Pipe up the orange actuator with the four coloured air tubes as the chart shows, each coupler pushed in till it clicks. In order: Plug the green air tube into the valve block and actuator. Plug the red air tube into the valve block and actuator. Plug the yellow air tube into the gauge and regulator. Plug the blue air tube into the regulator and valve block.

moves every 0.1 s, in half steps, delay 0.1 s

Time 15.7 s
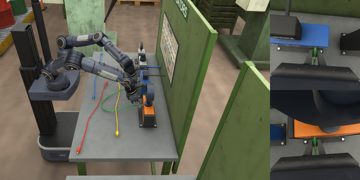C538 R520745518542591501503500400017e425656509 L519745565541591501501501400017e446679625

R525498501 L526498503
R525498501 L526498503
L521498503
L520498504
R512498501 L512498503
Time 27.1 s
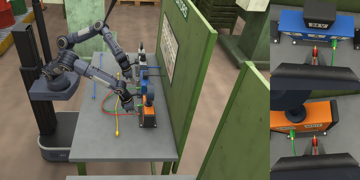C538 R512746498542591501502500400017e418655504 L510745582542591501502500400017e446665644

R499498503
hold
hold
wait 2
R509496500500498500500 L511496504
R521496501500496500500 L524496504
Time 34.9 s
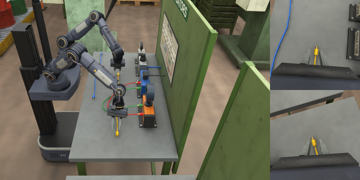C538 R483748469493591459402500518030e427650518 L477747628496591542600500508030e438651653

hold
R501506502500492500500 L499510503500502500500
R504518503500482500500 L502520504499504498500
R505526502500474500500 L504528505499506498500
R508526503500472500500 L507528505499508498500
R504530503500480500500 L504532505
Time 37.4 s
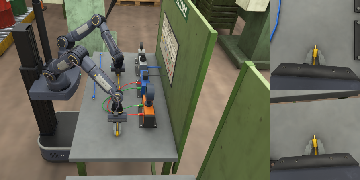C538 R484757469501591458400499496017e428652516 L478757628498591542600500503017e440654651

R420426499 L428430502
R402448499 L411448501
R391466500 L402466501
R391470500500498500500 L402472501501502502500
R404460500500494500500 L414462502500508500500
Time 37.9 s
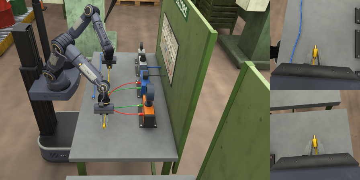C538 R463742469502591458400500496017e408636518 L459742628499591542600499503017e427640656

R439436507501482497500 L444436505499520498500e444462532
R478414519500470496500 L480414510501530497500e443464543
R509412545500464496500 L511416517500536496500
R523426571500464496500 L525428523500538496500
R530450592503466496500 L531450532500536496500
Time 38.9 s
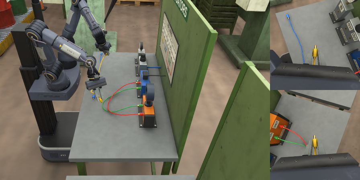C538 R459717500525590466413506451017e377625527 L458717638524591535590494456017e404628674

R531498609502482499500 L532498538498520496500
R532498611502482499500 L532498538498520496500
R534500615503480496500 L534500537499520498500
R531500609503480496500 L534498537499518498500
R532498611504480498500 L534498537498518496500
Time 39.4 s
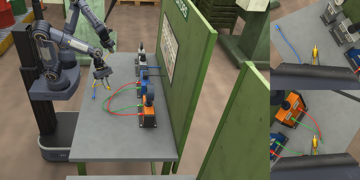C538 R469717530533590472423508437017e384625527 L467717648531590529580491440017e400628680

R533498613504480498500 L532498538498520496500
R533498613504480498500 L532498538498520496500
R532498611501482497500 L533498535499520498500
R532498611501482497500 L533498535497520499500
R531498609504480498500e562514527 L532500533497518499500
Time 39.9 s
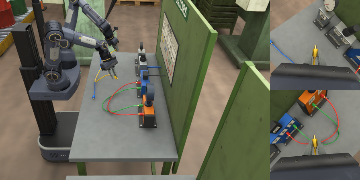C538 R478717559538590480435511424017e398627532 L476717658538590521568489427017e397628684

R532498611504480498500e562518532 L533498535498518496500
R531500609504480498500e561520539 L533498535498520496500
R530498612504480498500e560520546 L531498536496520497500
R531498609503480496500 L530498534497518499500
R532498611503480496500 L532498533499518498500
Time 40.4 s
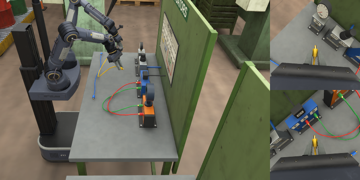C538 R487717589542590489450513414017e415631542 L485718667542590512553486417017e396629688

R531500609504482498500 L532498533499520498500
R530500612504482498500 L531500536497520499500
R529502610504480498500 L530502534497520499500
R528508609504478498500 L529510532496522497500
R530518608504476498500e548550561 L531518532496522497500
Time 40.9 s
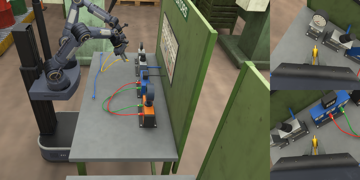C538 R496718618544590498466515407017e428639558 L494718676544590503538484409017e399633693

R530532603504476498500e547556559 L528530531497524499500
R529544600505474497500e544560559 L527544529497528499500
R524560586505472497500 L525560523497528499500e536554551
R521576574506470499500 L523576520497528499500e542564553
R523582556504474500500 L522582514497524499500
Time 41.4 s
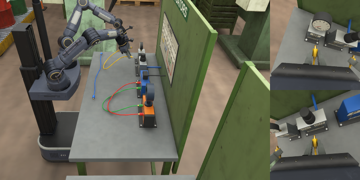C538 R503728645544589511488518402017e440653574 L502728685544589489515481403017e406642703

R525576532504482498500 L521576507497518499500
R521556512 L521554501499510498500
R519536502 L520534499
R511512499 L512512497
R503502496
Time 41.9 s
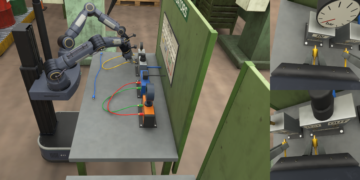C538 R510745654542589519501520402017e446666580 L509745687542589482501479402017e416655711

hold
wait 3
R498498496
L498498496
R498498496
R498498496
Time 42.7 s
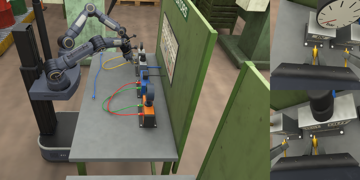C538 R510745654542589519501521402017e447666580 L509746687543589482502479402017e417656710

hold
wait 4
R498498496500498500500 L501494493
R502498495500496500500 L506494490500502500500
R506498495 L511494490
R512498497 L513496496
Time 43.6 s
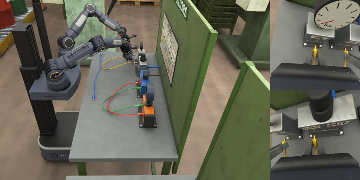C538 R510745654542589520503520402017e447666579 L510746686542589482501479402017e417656710

R515498499 L514498497
R517500498 L517498498
R517500498 L517498498
R517498498 L518498500
R517496498 L517498498
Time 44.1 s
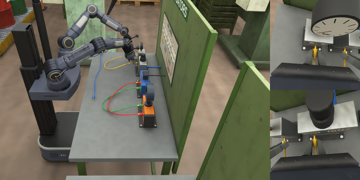C538 R515746653541589520503520402017e448669580 L514745685542589481501479402017e420658709

R517498498 L519498497
R522498500 L523498498
R524498499 L524498499
R527500500 L526498498
R527500500 L524498499
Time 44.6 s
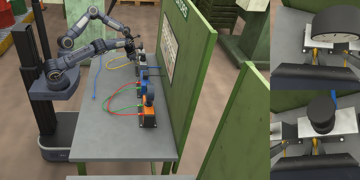C538 R518745653540590519503520402017e449673582 L517745686541589481501479402017e424661708

L523498498
L521498498
R513500500 L514498497
R504500500 L505498497
R497498499 L499498498
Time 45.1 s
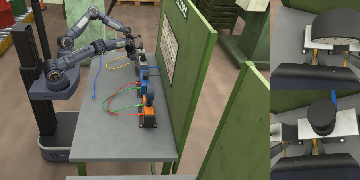C538 R518745654540590519502520402017e449674582 L518745686540590481501479402017e424661708

R493498499 L494498496
R492498497 L494498496
hold
hold
R493498499500500500513 L494498496500500500513
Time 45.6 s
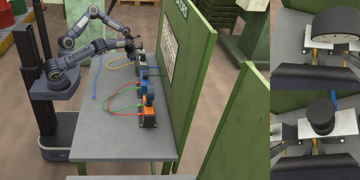C538 R518745653542589520503521402017e449671581 L518746686542589482501479402017e423659709

hold
hold
R492498497
hold
hold
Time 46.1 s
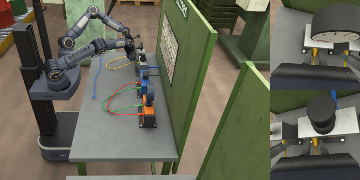C538 R518745654542589520503521402030e448671581 L517746685542589482501479402029e422659709

R496494497 L498492501
R486472494 L487470504
R472444485500502500500e490464476 L471442510500498500500
R456426468498510501500 L454426516503490501500
R447424455498522501500 L445424520503480501500
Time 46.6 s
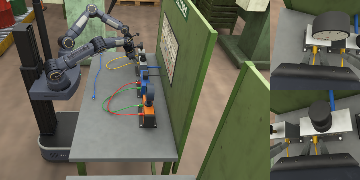C538 R515740652542589520502520402030e447667578 L514740687543589482501479402030e418655709

R444438445496530500500 L443438521503470501500
R445456438494536501500 L444456523505464502500
R446476431495538503500 L444476518505464502500e457456472
R442484422496538502500 L441484520505464502500
R436492414495536503500 L435492521505466502500
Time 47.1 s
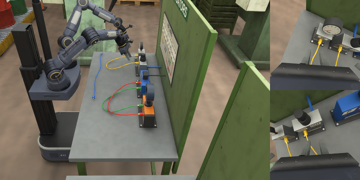C538 R501726638545589505476517404030e437649571 L500726693545589497527483405030e403640702

R433496408495536503500 L432494520505466502500
R433500404495534503500e462462458 L429498519504466503500
R431500405496532502500 L429498519504468503500
R431500405497532504500 L429498519504470503500
R429498405495532504500 L427498520504470503500
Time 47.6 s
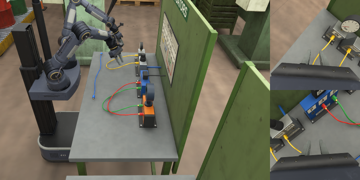C538 R484725615542590488448513416030e425637561 L483725698542590513555487418030e392631695

R430500407495532504500 L429498519504470503500
R433500408495532504500 L429498519504470503500
R430500407497532504500 L429500519502468504500
R431498409497532504500 L429500519503468505500
R431500409497532504500 L428500517503470505500
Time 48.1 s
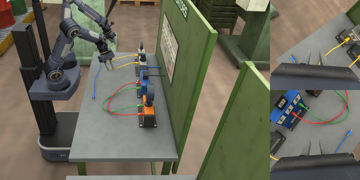C538 R466725590534590474425510434030e412629550 L464725704534590526576490436030e380627690

R431504409495532504500 L428502517504470503500
R431512409495534504500 L429510519502466504500
R435520418498536505500 L433520517503464505500
R442532426498538505500 L439532516503464505500
R448542439498538505500 L446542513503464505500
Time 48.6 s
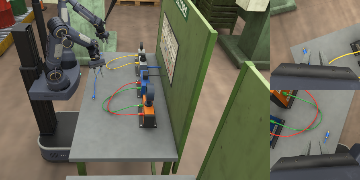C538 R448728567522591464409506460030e399625540 L446728709521591537592495462030e373625687

R458550450498538505500 L456552510501464506500
R465556461498536505500 L464556509500464504500
R476552474498532505500e549516509 L476552505502468504500
R484544486499528503500 L483544502502472504500
R489538492501522502500 L491536500499480503500
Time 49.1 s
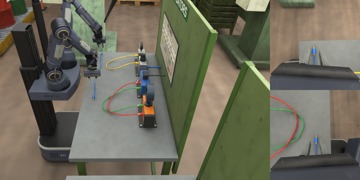C538 R438741555504591458400501492030e405627541 L435741712504591542600499492030e383627691

R495528498501512502500 L496526500500490500500
R497514499 L496516500500496500500
hold
hold
L499498498
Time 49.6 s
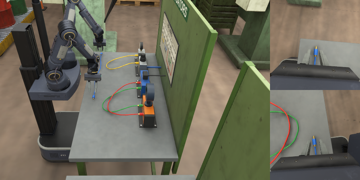C538 R437747554498591458400499503030e412630543 L434747712499591542600500502030e390630693

L499498498
hold
R498500501
R499500503
hold
hold
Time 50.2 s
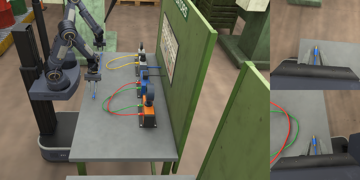C538 R437747554498591458400499502030e412630543 L434747712499591542600500502030e390630693

R499500498
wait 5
R501518497500496500500 L503518501
R502538495499494498500 L505538502e539522521
R503548496500494500500 L505548502
R499542498502496499500 L502542499502500499500
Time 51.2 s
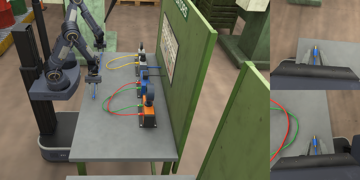C538 R438753554500591457400500500030e416631545 L435753712498591542600501502030e394632695

R499532498 L499530498
R497520499 L497520499
R497510499
hold
hold
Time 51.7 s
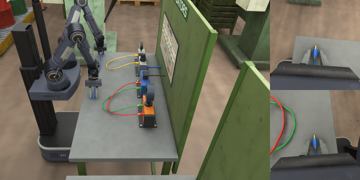C538 R438759554501591458400500498030e422635548 L435759712499590543600500502030e402636698

R499498498500500500470 L499498498500500500470
hold
hold
hold
hold
hold
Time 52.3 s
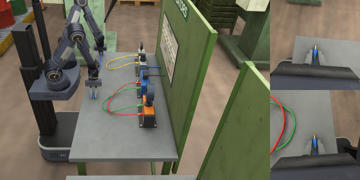C538 R438759553501591458400500498017e422635548 L435759712499590543600500502017e402636698

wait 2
R497466499 L497466499
R500432500500498500500 L499430498499502498500
R501404502499490498500 L502402495499510498500
R509396505499482498500 L506394490500518500500
R518390509499474498500 L518390482501526497500
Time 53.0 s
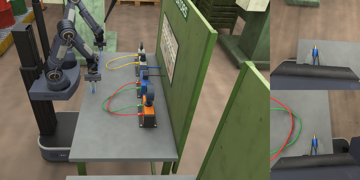C538 R439744554504591458400501493017e411629543 L436744712502591542600500497017e390630694

R527396514499468498500 L528396471501532497500
R538408524499464498500 L539408461499536498500
R548426530501462497500 L549426449499538498500
R561448539501460497500 L561448434498540496500
R568468543500460496500 L570468426498540496500
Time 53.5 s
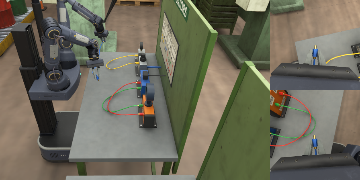C538 R448720560518591462407503463017e392624535 L446720702517590539594497467017e371625686

R572484547501462497500 L575484421498540496500
R573494549501462497500 L576494418498538496500
R576498552503460496500 L576498414498538496500
R574500551503462496500 L574500415496538497500
R574500551503460496500 L577498411496540497500
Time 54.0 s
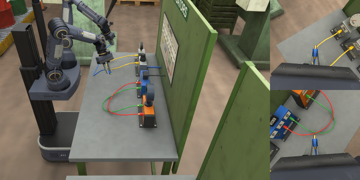C538 R468717573532591472426505433017e401626539 L466717680531590529577494436017e382626688

R573500549503460496500 L576498414498540496500
R573498549503462496500e546520507 L574498415498538496500
R571498550504462498500 L573500413496538497500e574526502
R569506551504462498500 L574506415496540497500
R569516551504460498500 L572516416496540497500
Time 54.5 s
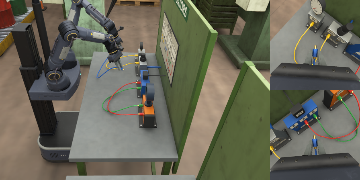C538 R488718586541590487454508412017e413630543 L487717657541590514549492413017e401631688

R560532546504460498500 L563532425496538497500
R554546538505462497500 L555546431496538497500
R543564533505462497500 L544564445497540499500
R536576527504464498500 L537576457497538499500
R532582520502468499500 L534584470497532499500
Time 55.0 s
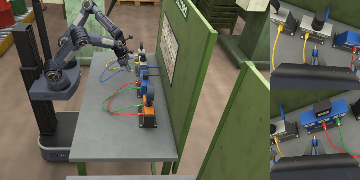C538 R503730597543590505488511401017e427639545 L502730639543590497515489402017e420641686

R529576513502478499500 L529576481497522499500
R522556505502488499500 L522556491497512499500
R516534501 L517534498e529532504
R507512501e514516497 L509514500
L501504502
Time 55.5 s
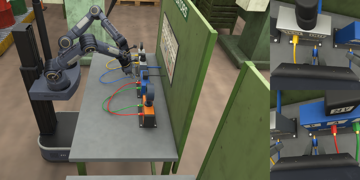C538 R510745599542590512502512401017e438649546 L509745636543590489501487401017e432652686

hold
hold
L497498499
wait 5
R510498497 L511498499
R522500496500498500500 L524500499
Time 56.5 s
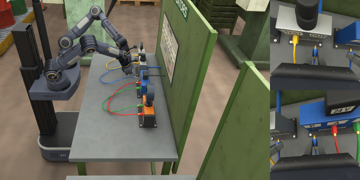C538 R510745599542590512502512401017e439650545 L509745636543590489502487401017e433653687

R526500498 L527500500
R522498500 L522498500
R518496500 L518496500500500500500
R516498501 L515498499
R516498501 L518500500
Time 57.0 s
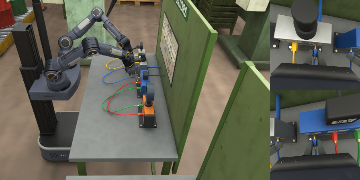C538 R516745599542590512503512401017e441654545 L515745636542590489502487401017e436656686

R518498500 L518498500
R522500500 L522498500
R524500499 L525498501
R527500500 L528500502
R525500501 L525500501
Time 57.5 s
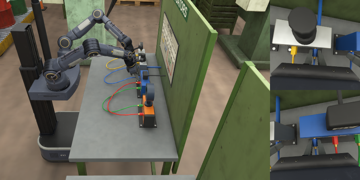C538 R519745599541590512503512401017e444656546 L518745636541591489502488401017e438659685

R522498500
hold
R513498500 L513498500
R506500499 L505498502
R497498499 L498498501
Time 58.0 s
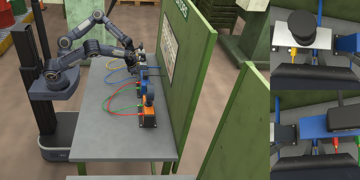C538 R519745599540591512502512401017e444657546 L519745636540591489502488401017e439660685

R493498499 L494498501
R493498499 L493498499
hold
hold
R493498499500500500513 L494498501500500500513
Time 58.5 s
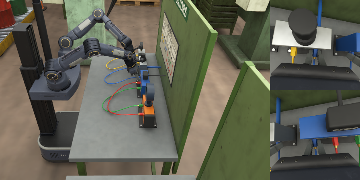C538 R519745599542590512503512401017e443655546 L519745636542590489502487401017e438658685

hold
R493498499
hold
hold
hold
R492488497 L492486502
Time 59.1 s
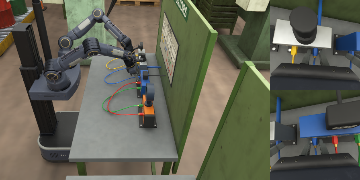C538 R518745599542590512503512401030e442655546 L518745636542590489501487401030e437657685

R481462494 L479462503
R463440484 L464440513502500499500
R449428474497500499500 L450428525504500500500e450456525
R440430463491500500540 L439430534507500501540
R436434456487500500540e439452470 L434434543512500501540
